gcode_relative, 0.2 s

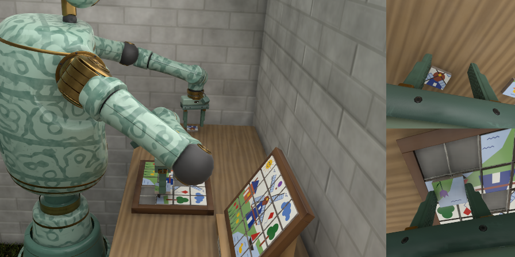R 290 -161 843, 0 0 -100, 35 94 0, 47. L 574 257 838, -1 -1 -100, -99 15 1, 60. Base. Camera -76 -1162 1504, 38 83 -40, 92 -39 5

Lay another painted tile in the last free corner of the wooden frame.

T1 G91 G1 X-29.0 Y-2.1 Z-5.4 A0.0 B0.2 C-0.4 S42.3
T2 G91 G1 X13.3 Y33.5 Z-4.6 A-0.1 B-0.1 C-7.9 S60.1
